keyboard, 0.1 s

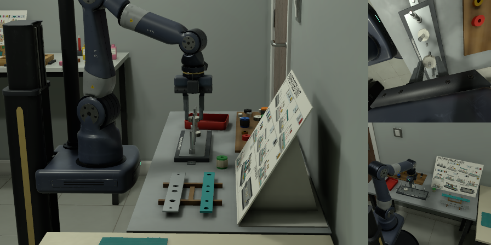R 21 470 1786, 0 100 0, 100 0 -7, 32. Base. Camera 570, -1 27 96, 100 2 0

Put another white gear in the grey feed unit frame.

> f11 x31
